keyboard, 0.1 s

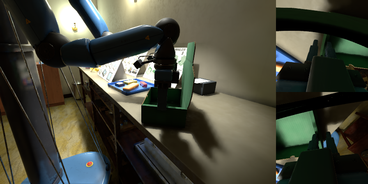R 82 185 421, 0 100 0, -23 0 -97, 24. L 143 185 667, 0 100 0, -23 0 -97, 24. Base. Camera 272, 0 32 95, 100 0 0

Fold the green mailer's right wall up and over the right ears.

R> f3 L> f4 w1
